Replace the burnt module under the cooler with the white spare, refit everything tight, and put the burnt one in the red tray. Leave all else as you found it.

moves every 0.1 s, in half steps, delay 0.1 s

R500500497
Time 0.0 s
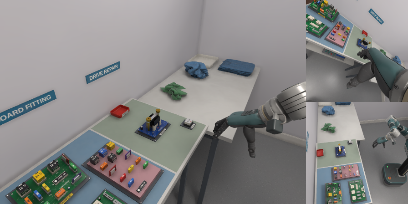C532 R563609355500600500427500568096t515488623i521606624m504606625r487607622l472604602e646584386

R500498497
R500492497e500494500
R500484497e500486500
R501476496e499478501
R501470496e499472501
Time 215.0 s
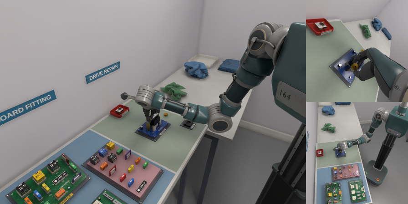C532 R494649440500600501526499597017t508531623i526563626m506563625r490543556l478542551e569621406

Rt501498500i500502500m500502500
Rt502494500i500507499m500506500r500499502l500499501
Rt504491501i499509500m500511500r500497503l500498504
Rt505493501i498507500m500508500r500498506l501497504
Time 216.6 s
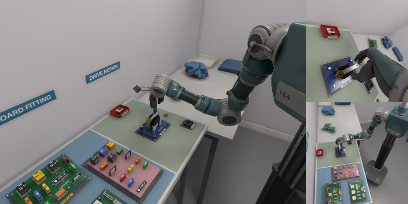C532 R502641453500600500478500598038t514520624i524574626m506573625r490540566l479539560e587620419

R542498565500398500500e625424601
R542500562500400500500
R541502561499402501500
R538506558499406501500
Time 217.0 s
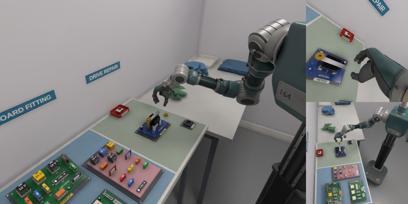C532 R511641467501600501419501559038t515520624i524574626m506573625r490540566l479539560e612606439

R531520551499414501500e528408577
R525536543500420500500e498436555
R520552534500422500500e473468538
R511566520500420500500e448496527
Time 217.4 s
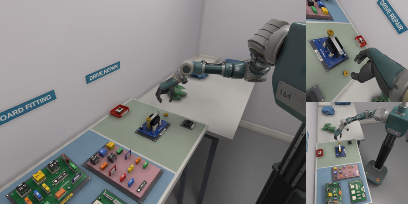C532 R518645478501600500400501501038t515520624i524574626m506573625r490540566l479539560e620588455

R506576509499424501500
R500568500499440501500
R499550499501460501500
R500526497503480500500
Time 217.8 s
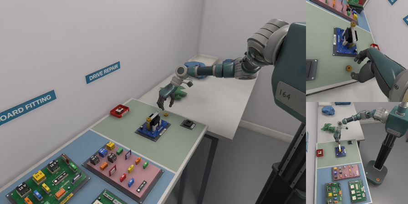C532 R520659481500600500412500452038t515520624i524574626m506573625r490540566l479539560e609589458

hold
hold
hold
hold
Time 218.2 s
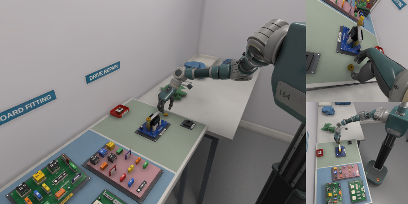C532 R520663481500600501417500445038t515520624i524574626m506573625r490540566l479539560e606590458

R501512496
R503524494499502499500
R503530494
R503526497
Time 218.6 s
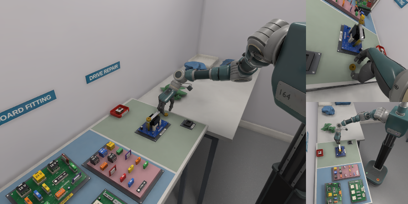C532 R520666481500600500416500445038t515520624i524574626m506573625r490540566l479539560e605591457

R503522497
R501516499
R500508497
hold
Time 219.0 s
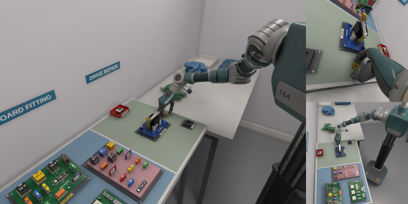C532 R520670481500600500416500445038t515520624i524574626m506573625r490540566l479539560e603593456

R500500497
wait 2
R499498499t500502500i500496499m500498500
Rt500504500i500493499m500495500
Rt500504500i500494500
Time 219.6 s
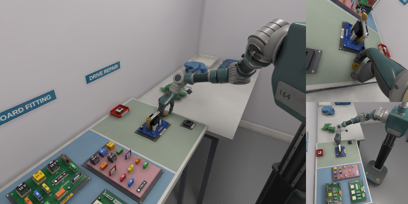C532 R520671481500600500416500445035t515521624i524571625m506572625r490540566l479539560e603593456

Rt500504500i500496500m500495500
Rt500504500i500496500m500495500
Rt500504500i500495500m500495500
Rt500504500i500495500m500495500
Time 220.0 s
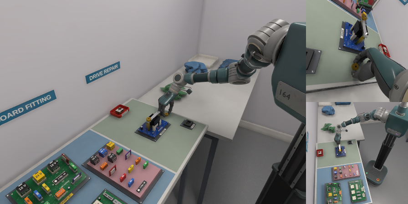C532 R520671481500600500416500445023t515526624i524565625m506565625r490540566l479539560e603593456

Rt500504500i500495500m500495500
Rt500499500i500501500m500495500
Rt501505499i499498499m500499499
R500500497t501512497i499495498m500497498r500501498l500500498
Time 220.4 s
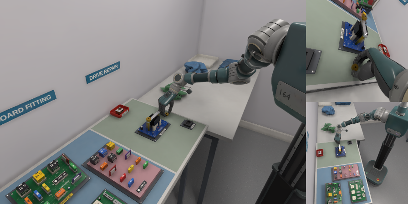C532 R520670481500600500416500445021t515526625i524563626m506561626r490540566l479539560e603593456

R500498497499498501500t501515496i499494498r500500497
R500484497499496501500t501513497m500495498r500500497l501500497
R499464499500490500500i499493498m500494498r500500497
R499438499500470500500r500500497l501501498
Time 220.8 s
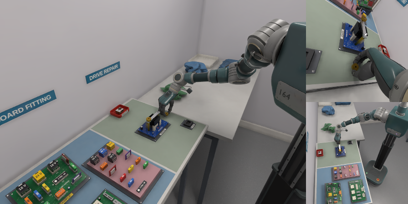C532 R520669480500600499417499444018t515529624i524562625m506562625r490540563l479539557e603593456

R500420497500448500500r500500497l500500498
R497408494500428500500t501514496i498492498m500493497r500500497l500500498
R493404487500416500500t502516496l500500498e439438546
R482414470500408500500t502517495i498491498m499492497r500501497l500501498e426438542
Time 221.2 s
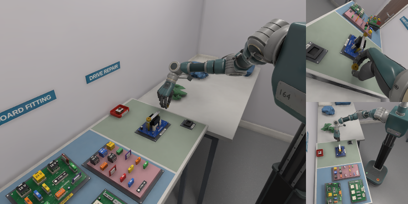C532 R519653480499600500445499416018t515529624i524562625m507561625r490540559l479540554e600586462

R471432450501406499500l500501498
R458460432500406497500i499490497l500501498
R452482423499410499500r499501499
R457502430499428499500
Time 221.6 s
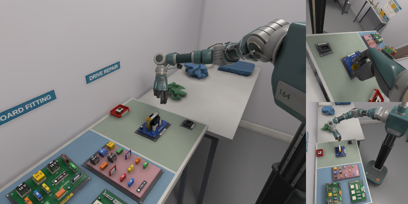C532 R513641470500600500508500400017t515529624i524562626m506561625r490541557l478541552e584575469

R468512445500448500500
R483520466500468500500r500502499l500501499
R497522483500480500500
R503516494
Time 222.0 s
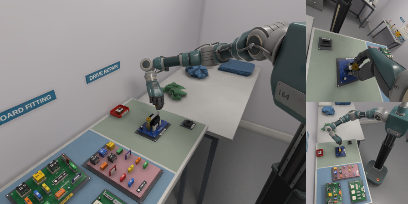C532 R506644461500600500541500409017t515529624i525562626m506561625r490543556l478542551e570575467

R503506497
R503498497499500501500
hold
hold
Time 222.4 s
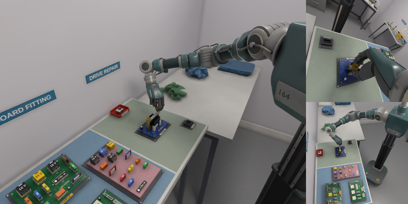C532 R506646460500600499543500410017t515529624i525562626m506561625r490543556l478542550e569577466

hold
hold
hold
R506498497
hold
R504498499
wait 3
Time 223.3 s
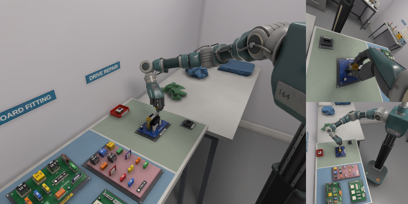C532 R507646460500600499543500410017t515529624i525562626m506561625r490543556l478542550e569577466

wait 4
R503498497501500499500
R504500496
R504502496
R506504497
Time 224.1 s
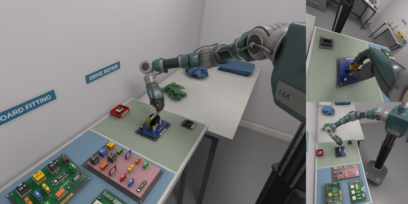C532 R507646460500600500543500410017t515529624i525562626m506561625r490543556l478542550e569577466

R504504499501500501500
R504504499
R503504497
R501506499
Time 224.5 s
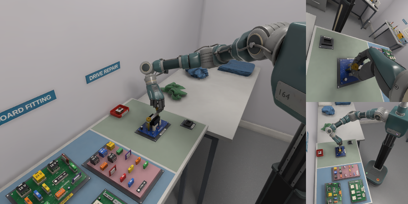C532 R507647460500600500543500410017t515529624i525562626m506561625r490543556l478542550e569577466

R501504499500506500500
R503502500500514500500
R503500500500536500500
R501500499501560501500i497490496m500492496
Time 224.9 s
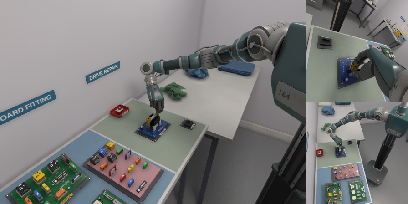C532 R507648460500600500537500407017t514529624i525562626m506561626r490543556l478542550e569578465

R500500500501588501500
R500500500501606501500
R500498503500616503500
R500498503500620503500e608520487
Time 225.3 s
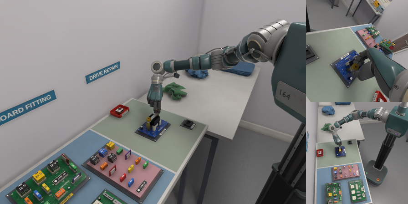C532 R507649460501600500474501403017t515529624i524562625m506561625r490543556l478542550e583580466

R500498503501616501500
R500498503501612501500
R500498503503604503500
R500498503503598503500e555528468
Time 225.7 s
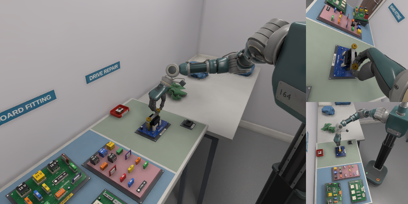C532 R507649460501600500412501452017t516529624i524563625m506561625r490543556l478542550e603583463

R500498503501594501500
R501498501501598501500t499516495i498488496m500493497e526582427
R501498501501602501500
R503500503503610500500
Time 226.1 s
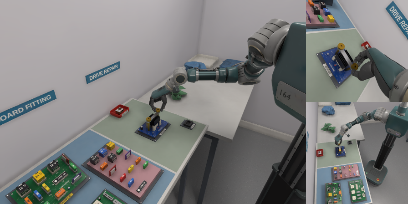C532 R507648460500600499402500518017t516529624i524563625m506561625r490543556l478542550e613592454

R503500503503616500500
R503498503503620500500
R504498501503622500500
R504500501503622497500t499517495i498490497m500495498
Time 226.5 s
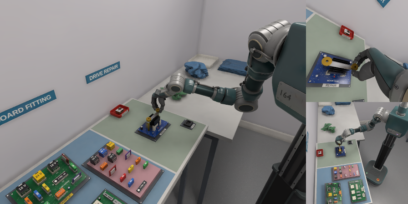C532 R507648460499600499444500583017t516528624i524561625m506560624r490543556l478542550e605613430

R506498500503620497500e375536419
R506498497500610497500
R506498497500596497500
R506498497500562497500
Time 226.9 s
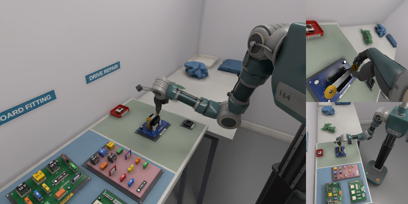C532 R507648460499600500521501598017t514527624i524560625m506559624r490543556l478542550e583622413

hold
hold
hold
hold
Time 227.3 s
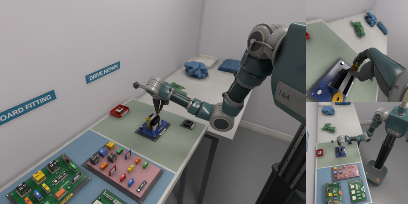C532 R507648460499600500539500592017t513527624i524560625m507559624r490543556l478542550e574622408

R501496496500498497500t501511498i499496499m500498500
R499494493500492497500t500501500i500499500m500499500
R499496493501472499500t500499500i500501500m500501500e524498519
R500496494501448499500t500498499i500501499m500501499
R501496499499418499500t500498499i500502499m500502499
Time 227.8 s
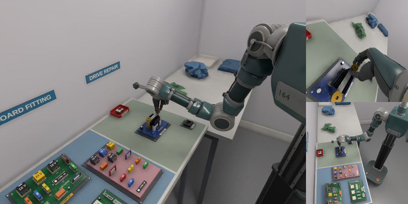C532 R507648460500600500532500595020t514526625i525561625m507560625r490543556l478542550e576622410

R501498499499394499500t500498500i500502500m500503500e607484566
R501498499499380499500t500496500i499508500m500508500r500499502l500499501
R501498499500376500500t501499501m500507501r500498506l501498505
R500498500500376500500t501500500r500499504l500498504e600426609
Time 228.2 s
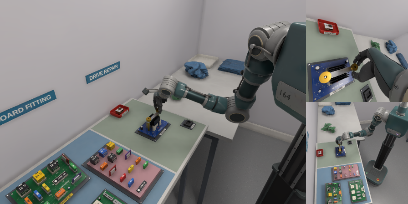C532 R507648460501600500465500594027t513523624i524565625m507565625r490543556l478542551e596619422

R500498497499378501500t501501500m500502500r500497504l501499505
R500498497497384500500t501501500i500500501m500501500r500498504l500500503
R499498499497390500500l500500503
R497498500500396500500l500500502
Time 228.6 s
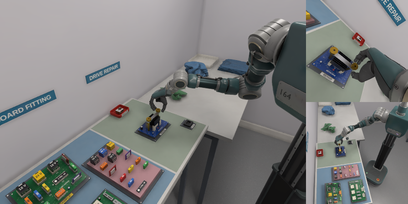C532 R507648460501600501407500536032t514523624i524571625m507570625r490539562l478540557e613601445

R497498500500402500500r500500502e471404585
R499500499499406499500
R499498499497406500500r500501501l501500501e442468535
R499498499499404499500r500501501
